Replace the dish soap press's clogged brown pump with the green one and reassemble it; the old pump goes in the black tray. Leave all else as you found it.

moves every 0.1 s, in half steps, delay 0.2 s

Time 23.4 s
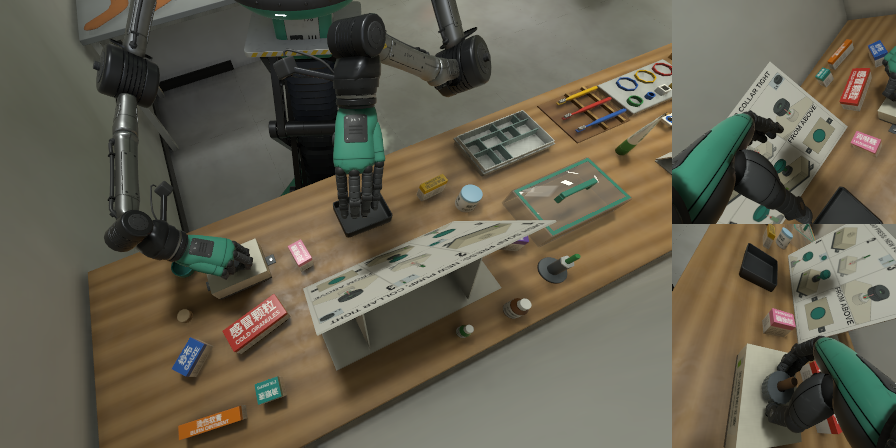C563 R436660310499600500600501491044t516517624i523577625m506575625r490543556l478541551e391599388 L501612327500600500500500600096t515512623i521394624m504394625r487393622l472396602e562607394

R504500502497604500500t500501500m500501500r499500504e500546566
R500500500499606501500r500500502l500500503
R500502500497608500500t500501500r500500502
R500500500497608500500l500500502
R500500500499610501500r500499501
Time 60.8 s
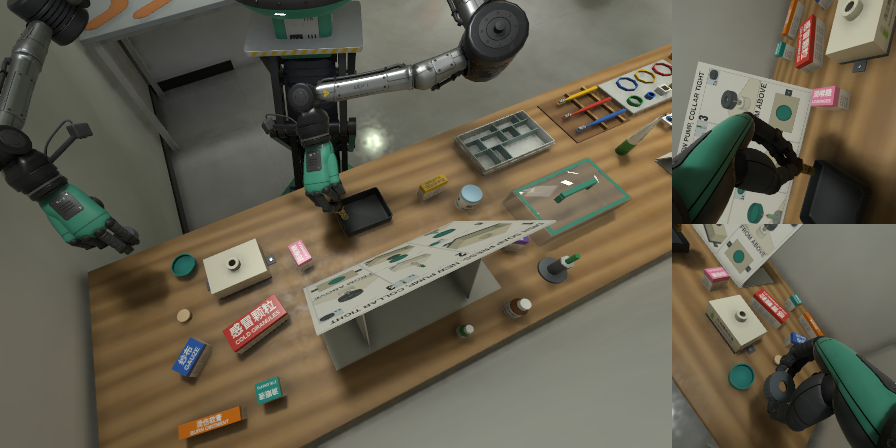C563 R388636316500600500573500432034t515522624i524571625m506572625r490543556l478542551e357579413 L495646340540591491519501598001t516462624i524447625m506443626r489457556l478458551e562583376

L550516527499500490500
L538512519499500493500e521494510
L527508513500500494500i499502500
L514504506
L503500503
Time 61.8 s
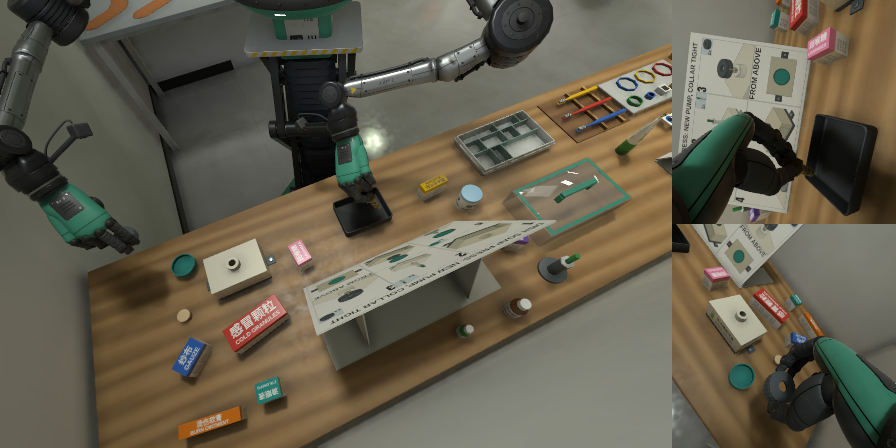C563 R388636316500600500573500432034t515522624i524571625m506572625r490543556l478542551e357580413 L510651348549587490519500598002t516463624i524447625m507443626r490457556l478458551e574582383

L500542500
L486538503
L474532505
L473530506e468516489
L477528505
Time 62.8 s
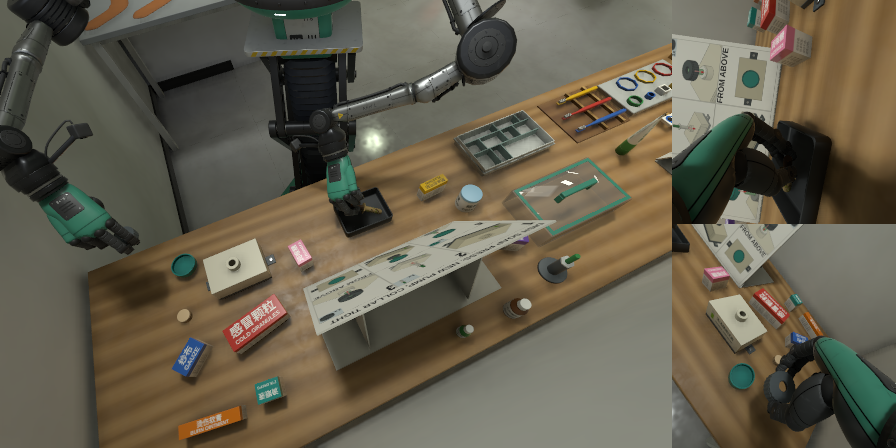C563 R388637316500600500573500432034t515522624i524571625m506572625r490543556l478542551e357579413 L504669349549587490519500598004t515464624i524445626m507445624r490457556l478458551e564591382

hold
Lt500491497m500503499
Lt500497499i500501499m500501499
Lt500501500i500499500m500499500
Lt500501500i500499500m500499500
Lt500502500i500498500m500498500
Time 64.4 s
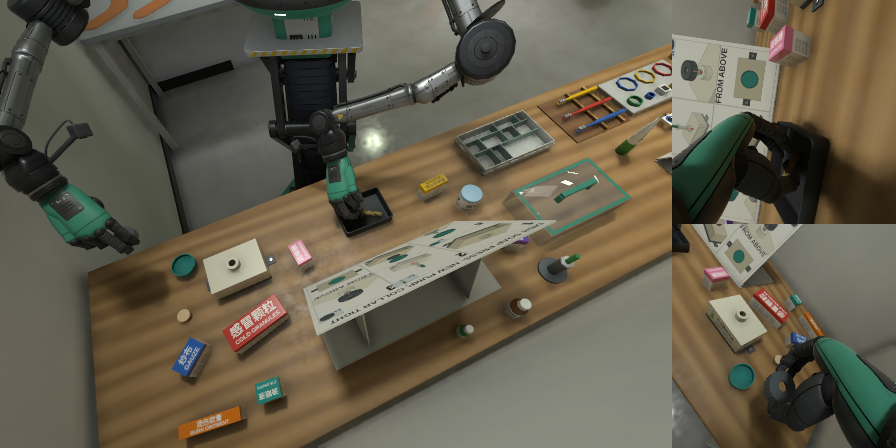C563 R388636316500600500573500432034t515522624i524571625m506572625r490543556l478542551e357579413 L504669349549587490519500598026t515474625i524433626m506433625r490460565l479461559e564592382

hold
L500492500
L500464500
L500434500499498501500
L502410496500498503500e523464492
L504398490501498504500e526454489
L506394480501498504500e526452492
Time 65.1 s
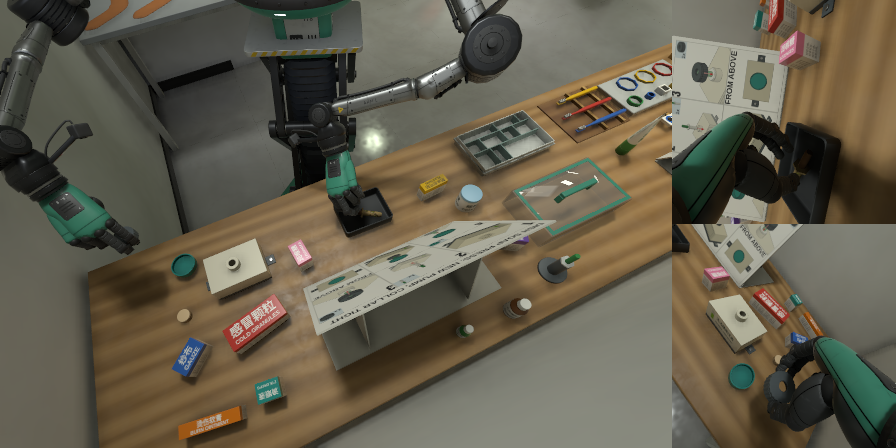C563 R388637316500600500573500432034t515522624i524571625m506572625r490543556l478542551e357579413 L504662349548587490519501598026t515474625i524433626m506433625r490460566l479461559e566589382

L512396472501496504500e526454495
L516398462501496504500e526452498
L516402457501496504500e524454499
L517402454500498506500e523454500
L518404452501498507500e518456502
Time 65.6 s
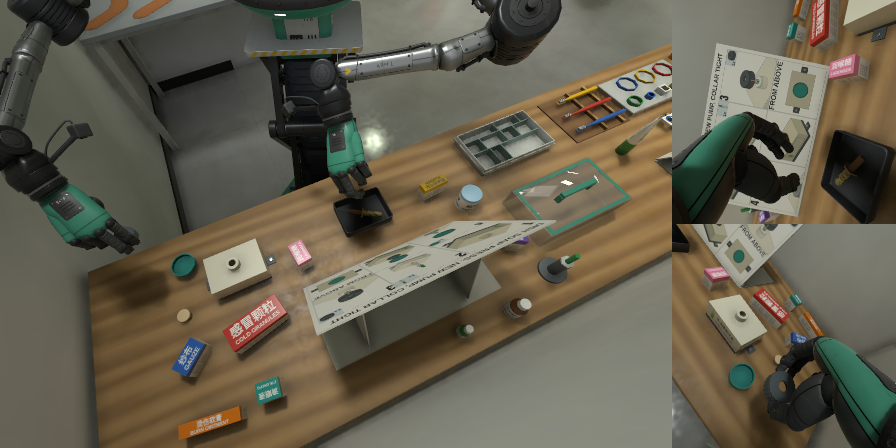C563 R388637316500600500573500432034t515522624i524571625m506572625r490543556l478542551e357580413 L507634343545589492517501599026t515474625i524433626m506433625r490460566l479461559e574577380

L518404452503496506500e517458500
L519402451500496506500e511456500
L519404454500496506500
L519402454500498506500
L519404454500498506500
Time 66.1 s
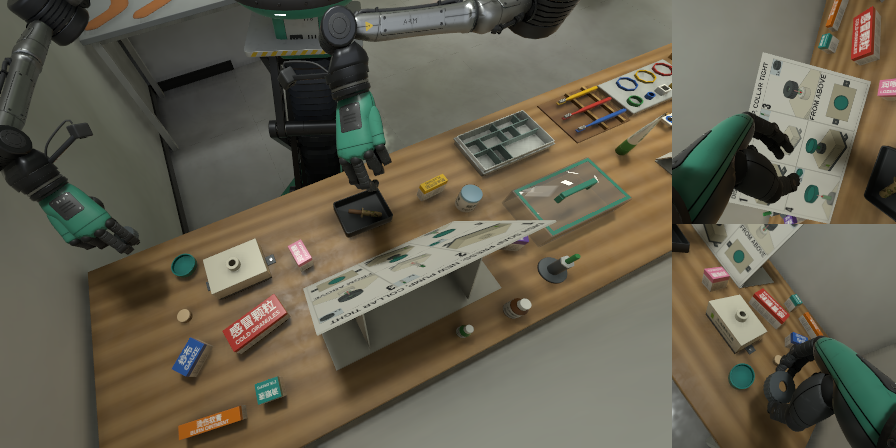C563 R389636316500600500573500432034t515522624i524571625m506572625r490543556l478542551e357579413 L511608331540591494514500599026t515474625i524433626m506433625r490460566l479461559e579565380

L518404452500496506500
L518404452500496506500
L518402452500498506500e487458490
L519402454500498506500e489458491
L519402454500496506500e485462490
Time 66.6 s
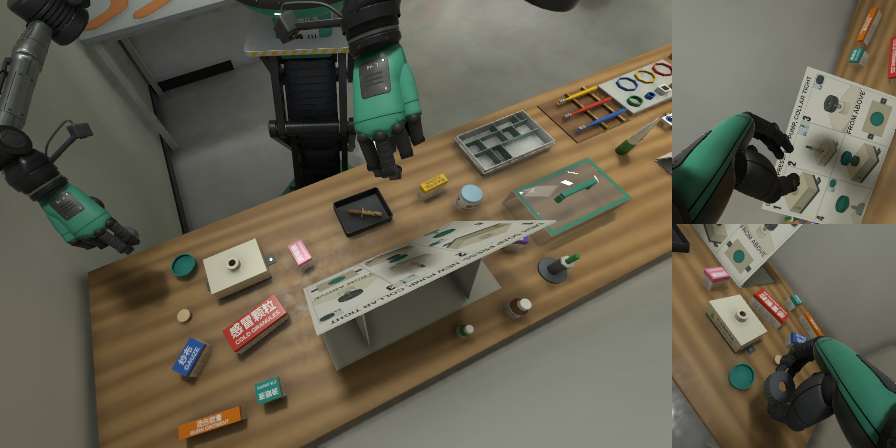C563 R389637316500600500573500432034t515522624i524571625m506572625r490543556l478542551e357579413 L516583318535594496511501599026t515474625i524433626m506433625r490460566l479461559e578556379

L519404454500496506500e478462485
L522404454500498506500e475456488
L538418453501496507500
L556440455500496508500
L574484470498496510500
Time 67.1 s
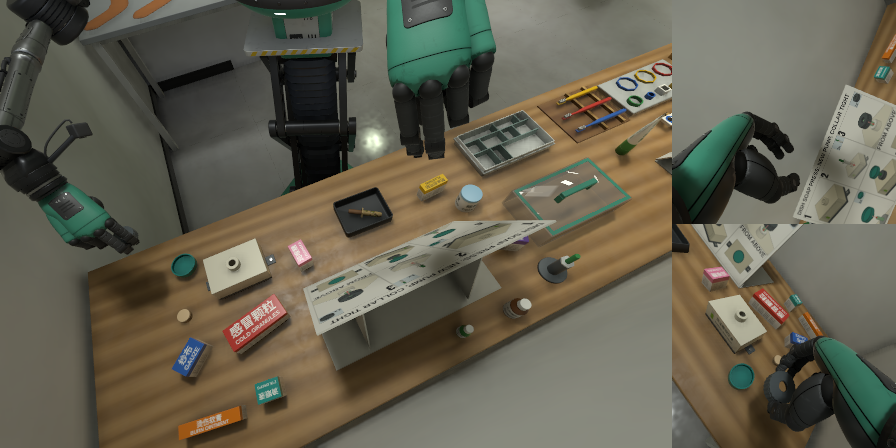C563 R388636316500600500573500432034t515522624i524571625m506572625r490543556l478542551e357579413 L521557306530595497509500600026t515474625i524433626m506433625r490460566l479461559e573544376

L588534488497496508500
L591564499498496507500
L585572505500496506500
L579574507500496506500e555534555
L578574506500496506500e550526555
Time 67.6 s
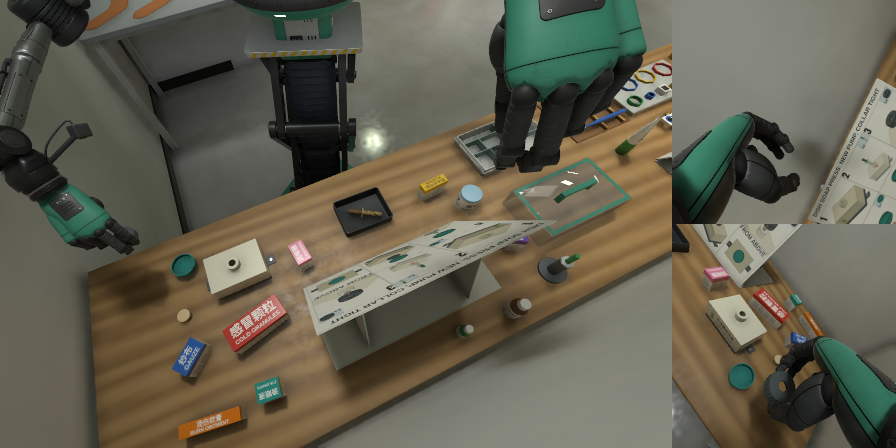C563 R389636316500600500573500432034t515522624i524571625m506572625r490543556l478542551e357580413 L540556299523597498505501600026t515474625i524433626m506433625r490460566l479461559e581547382

L578572506500498506500
L579580507501498507500
L579568505498496507500
L581572506500496506500
L581574506500498506500
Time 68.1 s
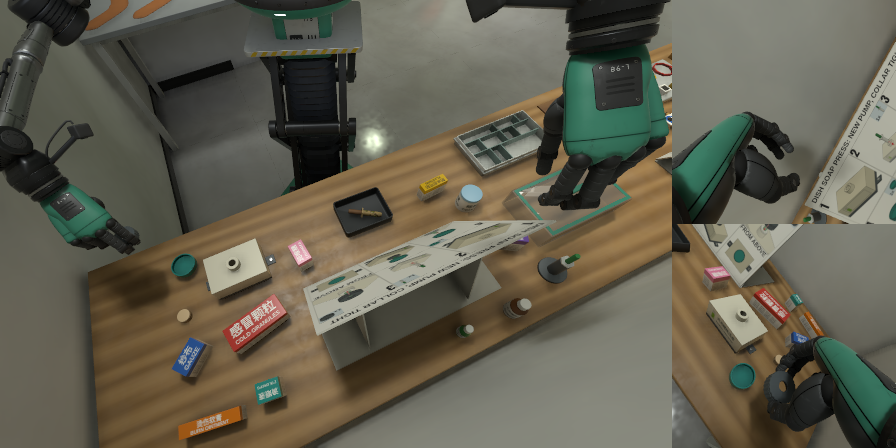C563 R388637316500600500573500432034t515522624i524571625m506572625r490543556l478542551e357580413 L561577301517598499502501600026t515474625i524433626m506433625r490460566l479461559e594555396

L579574505500498506500
L579572505500496506500
L581572506500496506500
L581572506500496506500
L581574506500496506500
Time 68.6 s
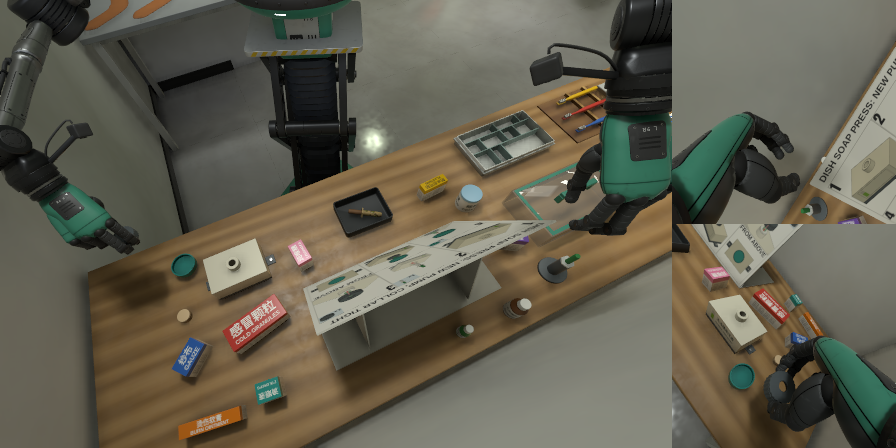C563 R388636316500600500573500432034t515522624i524571625m506572625r490543556l478542551e357579413 L583596302512599500499500600026t515474625i524433626m506433625r490460566l479461559e600559408

L578574506500496506500
L581572506500498506500
L581572506497498506500
L573568504498496504500
L545544504
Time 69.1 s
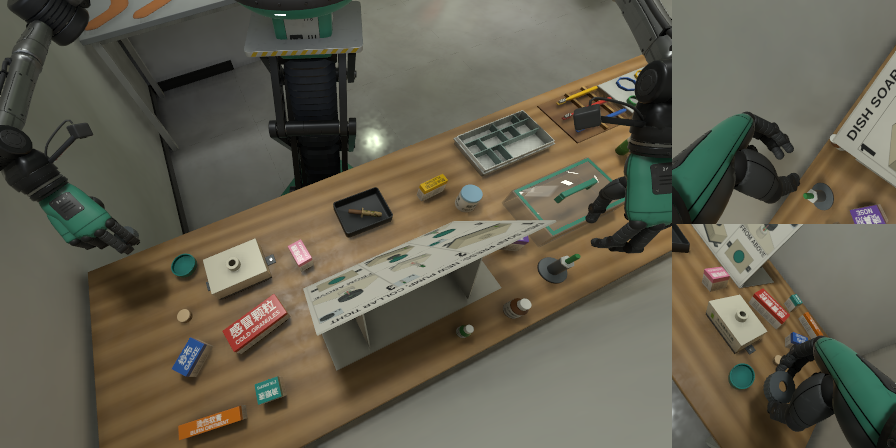C563 R389636316500600500573500432034t515522624i524571625m506572625r490543556l478542551e357579413 L604616303506600501496500600026t515474625i524433626m506433625r490460566l479461559e601563412

hold
hold
L499496501
L503504500499500501500e500494497
L517536500
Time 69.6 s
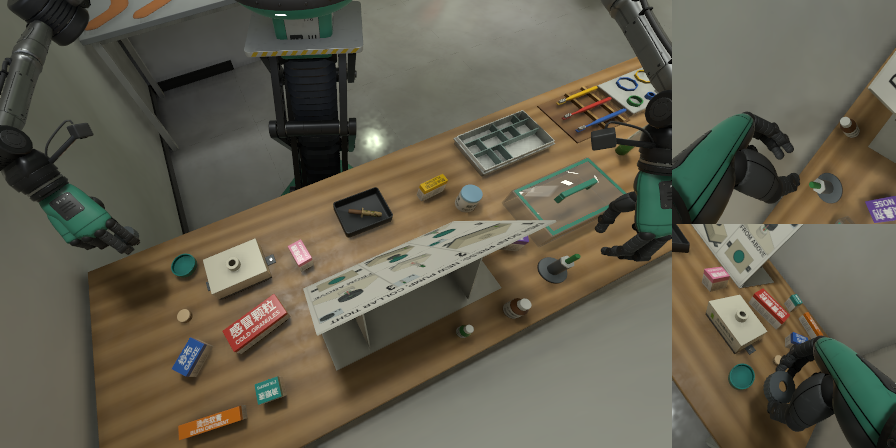C563 R389636316500600500573500432034t515522624i524571625m506572625r490543556l478542551e357579413 L614626304504600500495500600026t515474625i524433626m506433625r490460566l479461559e600565411

L531566501500498503500
L527576502501498504500
L513564502498498504500
L503548500
L501536501500498500500
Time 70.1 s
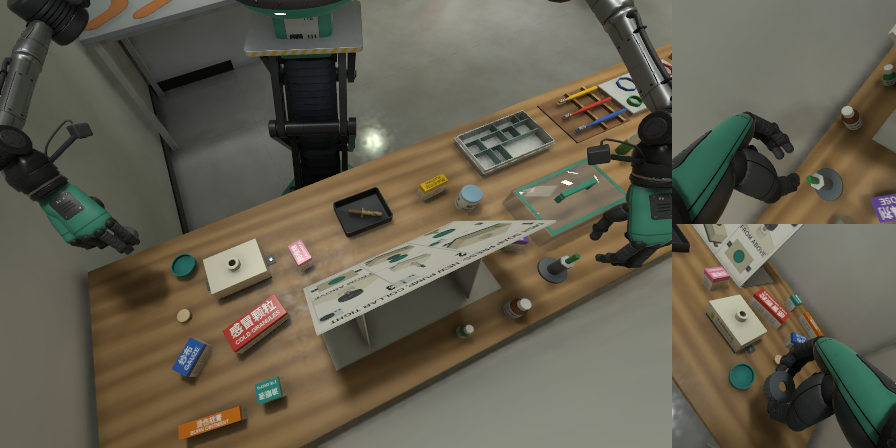C563 R389637316500600500573500432034t515522624i524571625m506572625r490543556l478542551e357579413 L618637304501600500494500600026t515474625i524433626m506433625r490460566l479461559e598569408

L499520501
L500506500500500500500
L500500500
hold
L500502503m500499500
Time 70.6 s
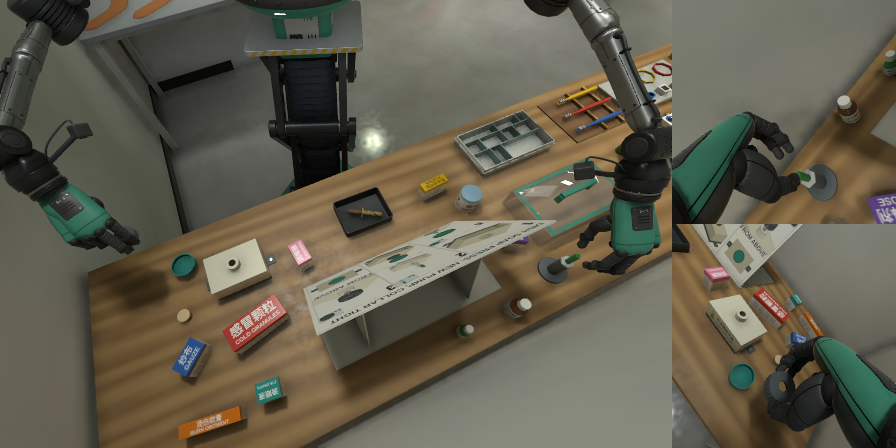C563 R388636316500600500573500432034t515522624i524571625m506572625r490543556l478542551e357579413 L619646304500600500493500600026t515474625i524433626m506433625r490460566l479461559e596572406

L503514509
L505528517
L504536516
L501536507
L500532500
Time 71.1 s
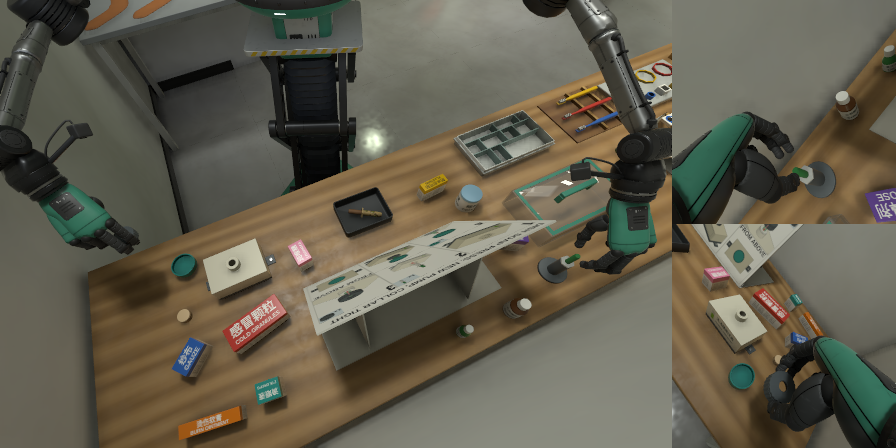C563 R388637316500600500573500432034t515522624i524571625m506572625r490543556l478542551e357579413 L619649306500600500493500600026t515474625i524433626m506432625r490460566l479461559e596573406

L500524500
L500512500
hold
hold
hold
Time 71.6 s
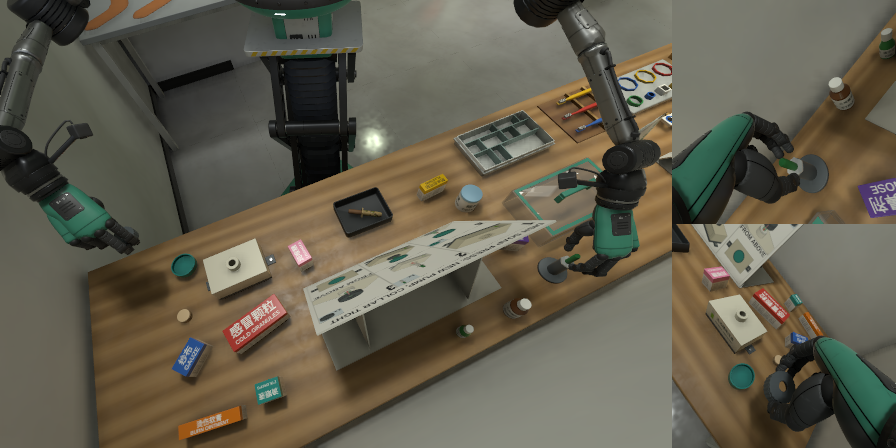C563 R389637316500600500573500432034t515522624i524571625m506572625r490543556l478542551e357579413 L619656307500600500493500600026t515474625i524433626m506432625r490460566l479461559e595577405

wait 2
Lt500493500i500507500m500505500
hold
Lt500494500i500507500m500505500
Lt500494500i500507500m500505500
Lt500494500i500507500m500505500
Lt500494499i499508499m500505499
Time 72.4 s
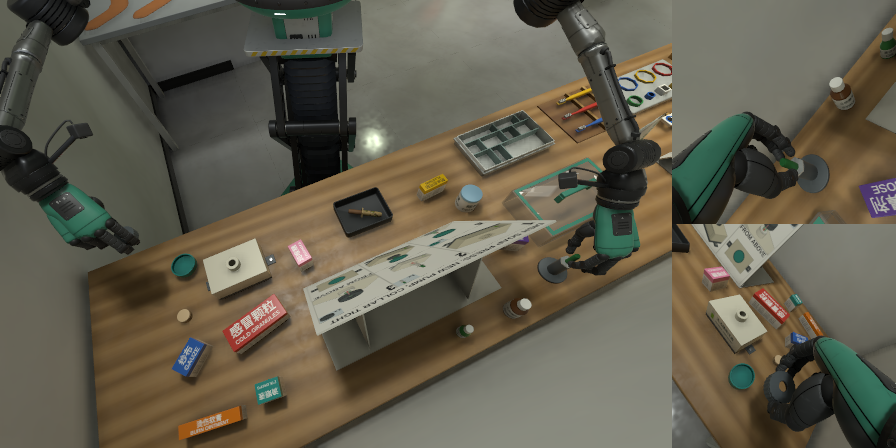C563 R389636316500600500573500432034t515522624i524571625m506572625r490543556l478542551e357579413 L620656307500600500493500600014t515468625i524440626m506437625r490460566l479461559e595577405

Lt500494499m500505500
Lt500495498i499503499m500502499
Lt501490496i499504498m500504498r500500498l500499498
Lt501485494i498506497m500506496r500500497l501500497
Lt501485495r500500497l501500497
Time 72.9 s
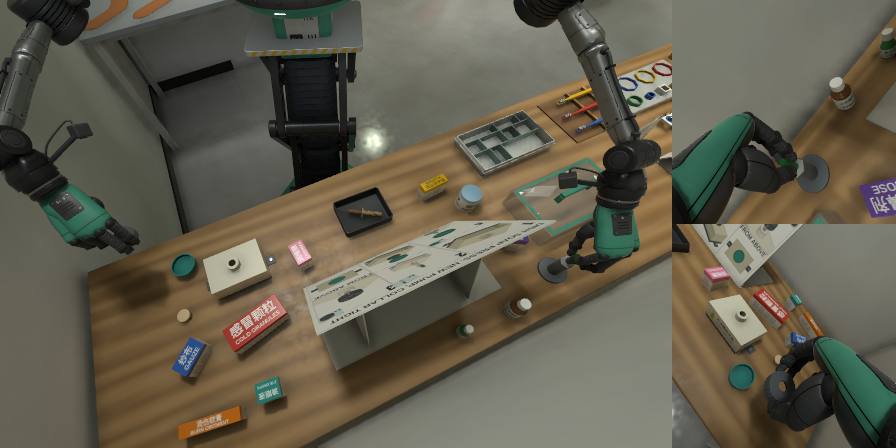C563 R389636316500600500573500432034t515522624i524571625m506572625r490543556l478542551e357579413 L620656307500600500493500600003t515463625i524447626m506442626r490460566l479461559e595577405

Lm500508497r500500497l501500497
Lt501487496m500508497r500500497
Li499506498r500500497l500500498
Lr500499497l500500498
L500482500
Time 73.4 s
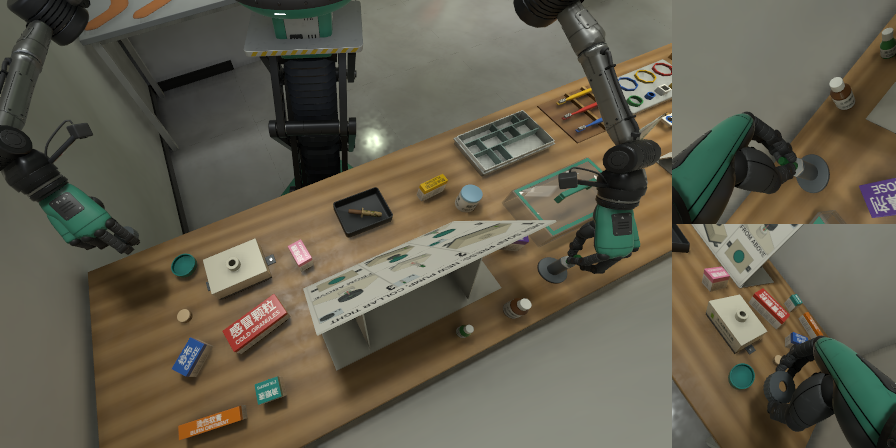C563 R389636316500600500573500432034t515522624i524571625m506572625r490543556l478542551e357579413 L620656307500600500493500600001t515460624i523448625m506441626r490460561l479461555e595577405

L500450500m499509496r500499498l500499498
L499420501
L496402501500502500500
L489396497i499503499r500499499l500499499
L475396491501502501500
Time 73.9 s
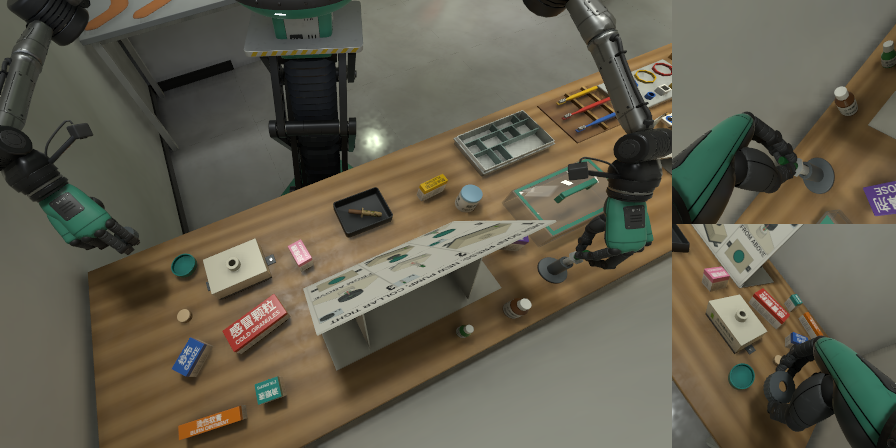C563 R389637316500600500573500432034t515522624i524571625m506572625r490543556l478542551e357579413 L619647307500600500493500600000t516460624i524449625m506441626r490459557l479460552e597572408

L458404485501504501500e508466506
L444412479r499499499l500499499
L434420477501504501500
Ri497487497m501490496 L430422476
L428422474500504500500
